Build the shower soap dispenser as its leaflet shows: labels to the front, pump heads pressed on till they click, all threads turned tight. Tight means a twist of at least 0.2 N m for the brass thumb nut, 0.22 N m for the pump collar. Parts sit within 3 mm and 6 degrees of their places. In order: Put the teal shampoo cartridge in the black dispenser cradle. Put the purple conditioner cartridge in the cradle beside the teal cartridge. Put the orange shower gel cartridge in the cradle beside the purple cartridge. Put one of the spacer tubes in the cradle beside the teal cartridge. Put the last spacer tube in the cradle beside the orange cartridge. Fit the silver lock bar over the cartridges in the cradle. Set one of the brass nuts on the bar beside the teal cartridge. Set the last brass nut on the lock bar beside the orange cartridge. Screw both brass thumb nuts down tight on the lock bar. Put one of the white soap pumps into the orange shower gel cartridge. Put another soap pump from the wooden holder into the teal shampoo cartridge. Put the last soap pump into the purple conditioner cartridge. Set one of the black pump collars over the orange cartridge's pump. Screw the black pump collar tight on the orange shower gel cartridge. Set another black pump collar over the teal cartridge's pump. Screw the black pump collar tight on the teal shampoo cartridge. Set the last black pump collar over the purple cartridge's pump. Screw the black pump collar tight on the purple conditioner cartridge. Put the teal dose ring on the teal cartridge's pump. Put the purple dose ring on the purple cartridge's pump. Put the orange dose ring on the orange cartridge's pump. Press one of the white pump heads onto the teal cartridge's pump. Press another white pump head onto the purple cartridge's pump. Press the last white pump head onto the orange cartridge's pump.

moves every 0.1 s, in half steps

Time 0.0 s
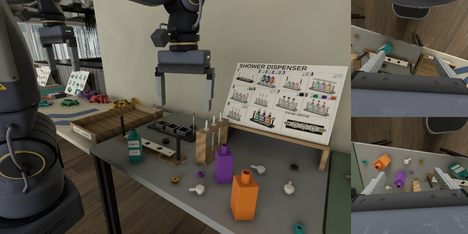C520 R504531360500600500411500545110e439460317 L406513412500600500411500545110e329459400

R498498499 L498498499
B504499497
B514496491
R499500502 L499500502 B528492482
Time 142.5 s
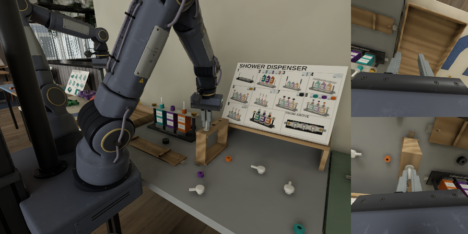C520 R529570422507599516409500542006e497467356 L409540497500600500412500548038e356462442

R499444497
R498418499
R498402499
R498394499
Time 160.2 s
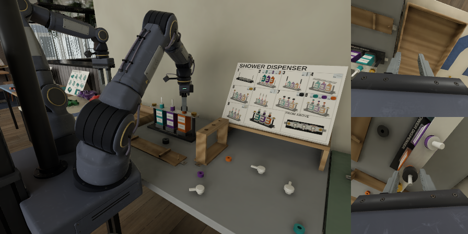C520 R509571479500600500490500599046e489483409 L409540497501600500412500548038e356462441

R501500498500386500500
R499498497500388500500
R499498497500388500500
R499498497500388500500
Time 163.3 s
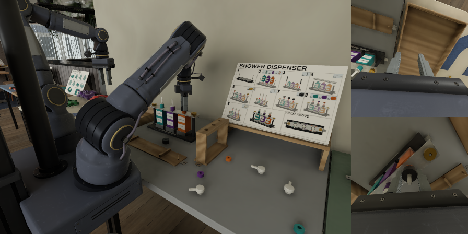C520 R509571479500600500512500401033e508492403 L409540497500600500412500548038e356461441

R500500496500616500500
R500500496500614500500e485490505
R500500494500614500500
R500500494500618500500
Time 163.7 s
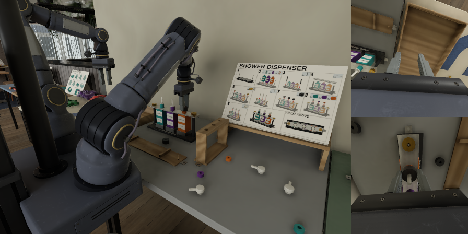C520 R509571479500600500441500419033e504489404 L409540497500600500412500548038e356461441

R500500494500616500500
R500500494500614500500
R500500494500616500500
R498500493500614500500
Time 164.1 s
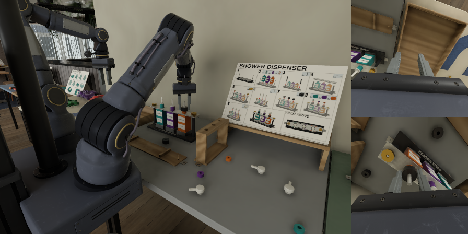C520 R510571480500600501400500503033e499486405 L409540497500600500412500548038e356461441

R498500493500616500500
R498500493497616501500
R498500493499616502500
R498500493499618502500
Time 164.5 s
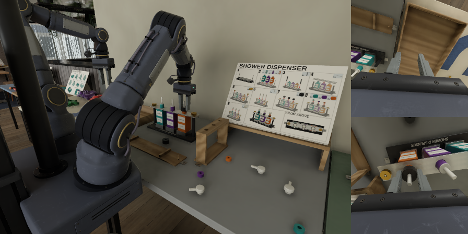C520 R510571479500600501436500577033e493484407 L409540497500600500412500548038e356461441

R498500495499616502500
R498500495499616502500
R498500495499616502500
R498500495500614500500
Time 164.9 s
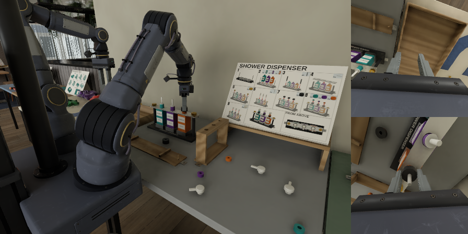C520 R510571479500600500517500599033e487482410 L409540497500600500412500548038e356461441

R498500495500616500500e477500510
R498500495499618502500
R497500497500616500500
R497500497500616500500
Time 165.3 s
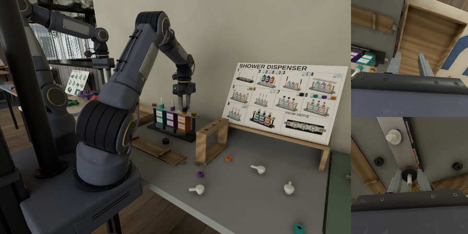C520 R510571479500600500586500551033e481482412 L409540497501600500412500548038e356462441

R497500497500608500513
R499500497500588500500
R499500497500560500500
R499500497500532500500
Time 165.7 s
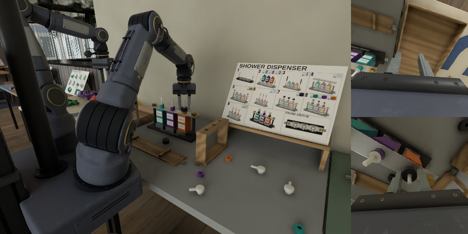C520 R510571479500600500599500488033e476482414 L409540497501600500412500548038e356462441

hold
hold
R501498498500500500500
hold
hold
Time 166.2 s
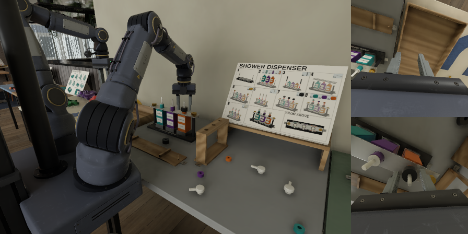C520 R509571479500600500599500483046e476483415 L409540497501600500412500548038e356462441

R499498497500452500500
R499498497500404500500
R501498496502390501500
R501498496502388501500
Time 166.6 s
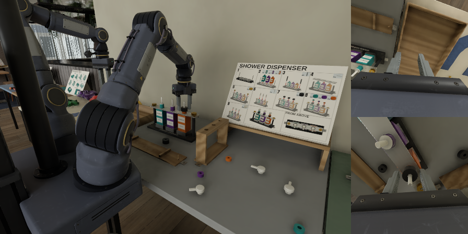C520 R509571479500600500592500538046e480482413 L409540497501600500412500548038e356462441

R499498497500388500500
R499498497500386500500
R501500498500384500500
R501500498500386500500
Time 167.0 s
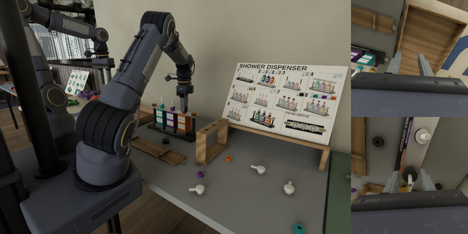C520 R510571479500600500521500598046e486483410 L409540497501600500412500548038e356462441

R499498497500386500500
R499498497500386500500
R499498497500386500500
R501498498500386500500
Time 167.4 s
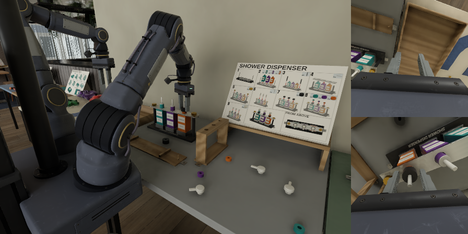C520 R509571479500600500440500580046e492484408 L409540497501600500412500548038e356462441

R501498498500388500500
R499498497500388500500e533514491
R499500497500386500500
R501500496500388500500
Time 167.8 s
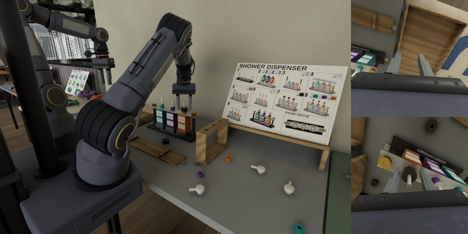C520 R510571479500600500400500507046e498486406 L409540497501600500412500548038e356462441

R499500497500386500500
R499498497500388500500
R499498497500386500500
R501498498500386500500
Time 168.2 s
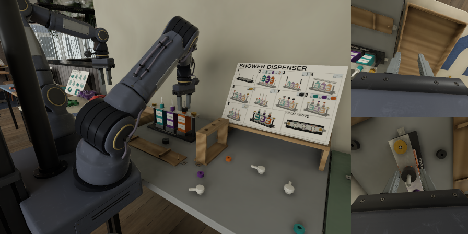C520 R509571479500600500430500429046e503489404 L409540497501600500412500548038e356462441

R501500498500386500500
R499500497500388500500
R499498497500386500500
R499498497500386500500
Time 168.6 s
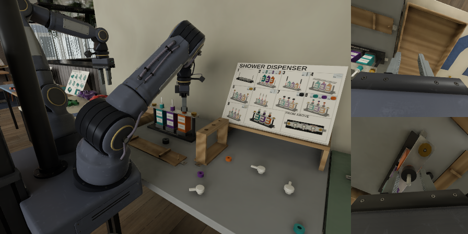C520 R509571479500600500507500400046e507492403 L409540497501600500412500548038e356462441

R501500498500388500500
R499500497502390501476
R499498497502414501500
R499498497500440500500
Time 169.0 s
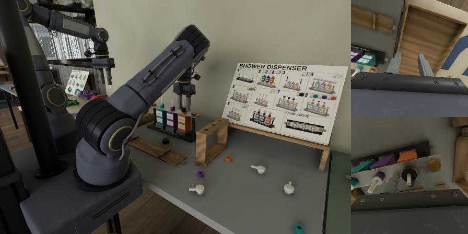C520 R509571479500600500571500430043e511495402 L409540497501600500412500548038e356462441

R501498498500468500500
hold
hold
hold
hold
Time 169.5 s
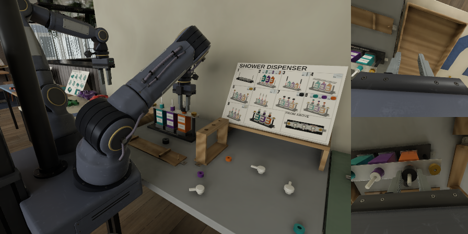C520 R509571479500600500577500436032e511496402 L409540497501600500412500548038e356462441

R501498498500548500500e497500503
R501498498500596500500
R501498498500612500500
R501498496500614500500
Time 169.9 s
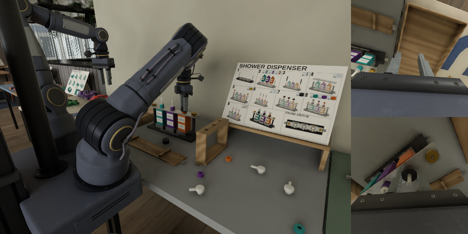C520 R509571479500600500532500405032e509494403 L409540497501600500412500548038e356462441

R501498496500614500500
R501498496500614500500
R502498494500616500500
R502498494498614499500
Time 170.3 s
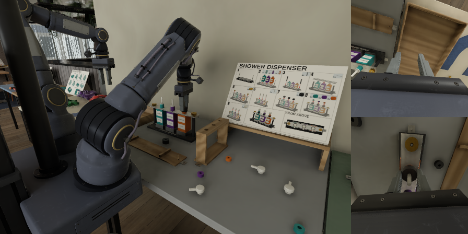C520 R509571480500600500440500420032e505490404 L409540497501600500412500548038e356462441

R502498494498612499500
R500498494500614500500e485490505
R501498492500614500500
R501498492498616499500
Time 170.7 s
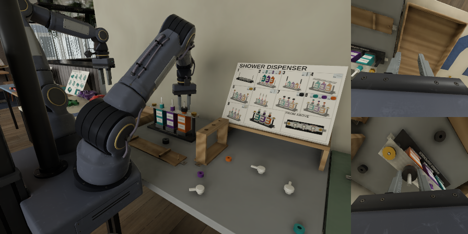C520 R510572480500600501402500481032e501488405 L409540497500600500412500548038e356462441

R499498491497614501500
R499498491497614501500
R498498493497616501500
R497498492499614502500
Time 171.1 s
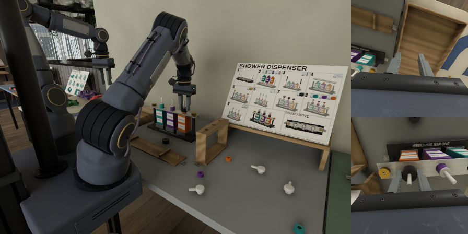C520 R510572480500600500428500569032e495485407 L409540497500600500412500548038e356462441

R497498492499614502500
R497498492499616502500
R496498494499616502500
R496498494499614502500
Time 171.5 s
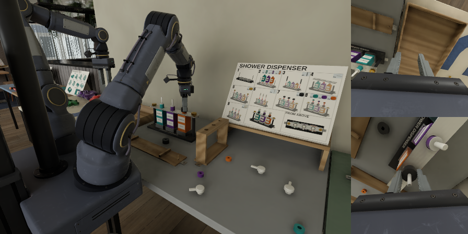C520 R510572479501600500495500600032e489483409 L409540497500600500412500548038e356462441

R496498494499612502500
R495498496499614502500
R495498496500614500500
R497500497500612500500
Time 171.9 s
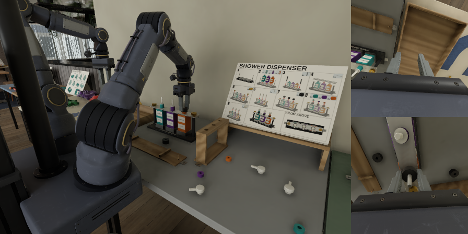C520 R510572479500600500576500564032e483482412 L409540497500600500412500548038e356462441

R500500496500590500500
R500498496499568502500
R498498495500538500500
hold
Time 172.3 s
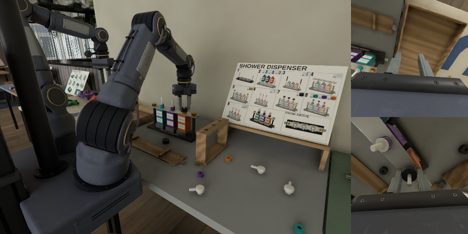C520 R510572479500600500596500529033e479482413 L409540497500600500412500548038e356462441

R497500497500504500500
hold
R499500497500502500513
hold
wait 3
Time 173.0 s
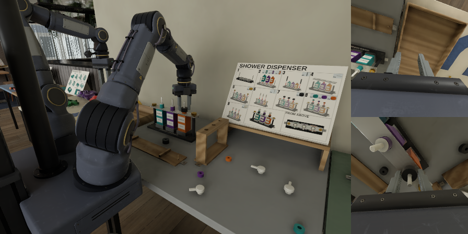C520 R510572479500600500596500529044e479482413 L409540497501600500412500548038e356462441

R499498497
hold
hold
hold
R501498498500462500500
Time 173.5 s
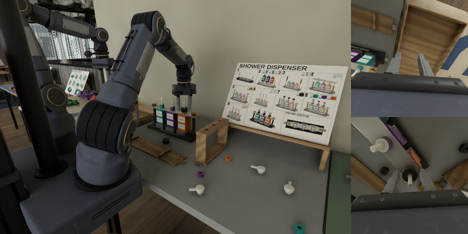C520 R509572479500600500595500532045e479482413 L409540497501600500412500548038e356462441

R501498498500424500500
R501498498500410500500e532502489
R501498498500408500500
R501498498502410501500
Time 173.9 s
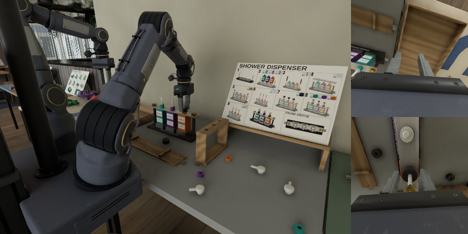C520 R510572479500600500554500584045e484482411 L409540497501600500412500548038e356461442

R499498497499410502500
R499498497500408500500
R499500497500410500476
R500498496500428500500
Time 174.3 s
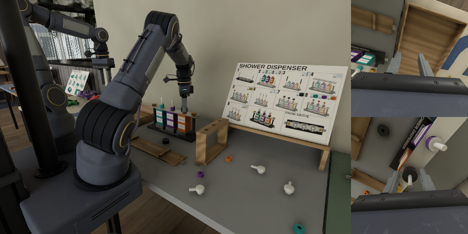C520 R509572479500600500498500600045e489483409 L409540497501600500412500548038e356462442

R501498498500444500500
R499498497500470500500
R500498496
R500498496500496500500
